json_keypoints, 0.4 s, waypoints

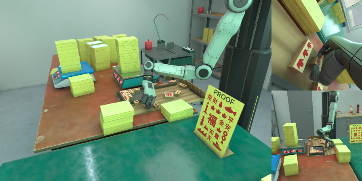R 501 -251 801, 39 -11 -91, 27 96 0, 12, tips 23 34 128, 24 78 131, 8 52 82, -13 49 73. Base. Camera 1111 614 1439, -48 -76 -44, -83 55 -4
{"arm": {"points": [453.7, -237.2, 910.8, 496.4, -265.8, 801.2, 505.0, -235.2, 801.1], "thumb": [23.1, 34.0, 128.0], "index": [23.9, 77.6, 130.7], "middle": [8.1, 52.1, 81.7], "ring": [-13.4, 48.8, 73.0]}, "base": [0.0, 0.0, 0.000]}

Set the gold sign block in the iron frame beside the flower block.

{"arm": {"points": [453.7, -237.3, 923.1, 497.9, -260.3, 813.5, 503.3, -241.0, 813.5], "thumb": [23.1, 42.3, 125.4], "index": [25.5, 67.6, 126.7], "middle": [8.1, 52.7, 77.5], "ring": [-13.4, 50.6, 68.4]}}
